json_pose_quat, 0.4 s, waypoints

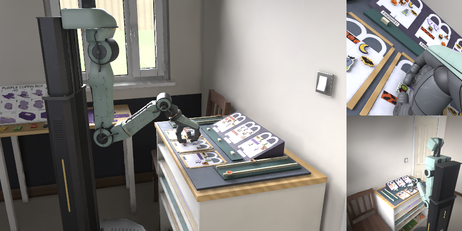R 460 41 12, 0 1 -100, 95 32 1, 7, tips 23 37 129, 24 74 131, 8 52 83, -14 50 73. Base. Camera 495 -1429 619, -7 95 -30, 100 7 -2
{"arm": {"position": [0.460, 0.041, 0.012], "rotation": [0.001, 0.585, 0.811, 0.004], "gripper": 0.007, "thumb": [0.023, 0.037, 0.129], "index": [0.024, 0.074, 0.131], "middle": [0.008, 0.052, 0.083], "ring": [-0.014, 0.050, 0.073]}, "base": [0.000, 0.000, 0.000]}

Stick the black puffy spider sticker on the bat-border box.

{"arm": {"position": [0.460, 0.041, 0.016], "gripper": 0.005, "thumb": [0.023, 0.039, 0.128], "index": [0.024, 0.072, 0.129], "middle": [0.008, 0.052, 0.087], "ring": [-0.014, 0.049, 0.077]}}
